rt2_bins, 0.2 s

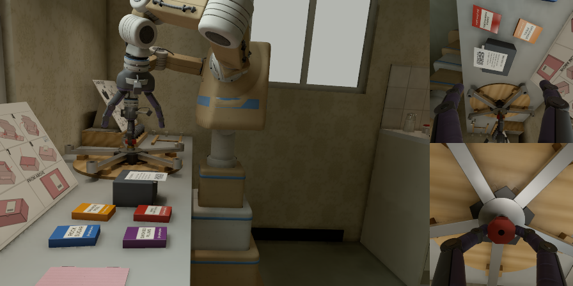R 391 -46 879, 0 0 -100, -9 100 0, 37, tips 0 -27 145, 0 27 146. L 289 393 1018, 9 -30 -95, 96 28 0, 126, tips 0 75 146, 0 -74 147. Base. Camera 131 1176 1125, -8 -98 -19, -100 7 6

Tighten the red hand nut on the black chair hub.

0 128 128 128 128 128 43 210 128 128 128 128 128 128 128 128 128 128 128 128 0 128 128 128 128 128 128 128 128 128
